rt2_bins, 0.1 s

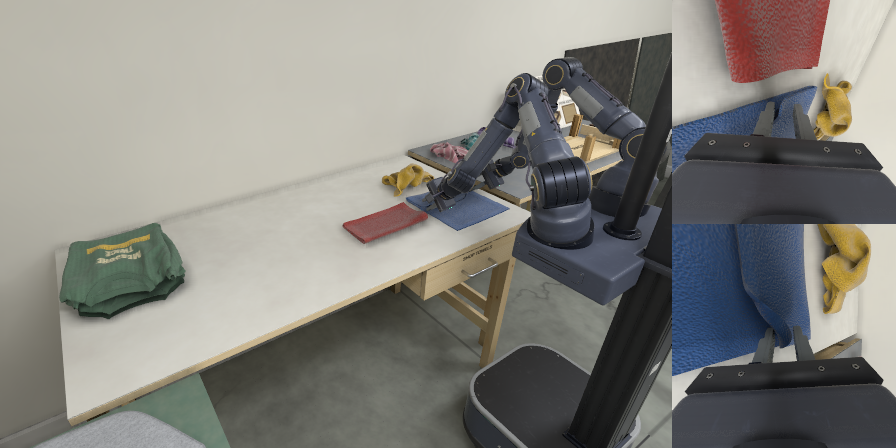R 582 -109 855, 66 34 -67, 71 0 71, 26. L 561 138 855, 70 -8 -71, 71 0 70, 27. Base. Camera -446 1163 1589, 74 -45 -50, -54 -84 -3

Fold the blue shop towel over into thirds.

0 125 128 128 128 128 128 194 125 128 128 128 128 128 194 128 128 128
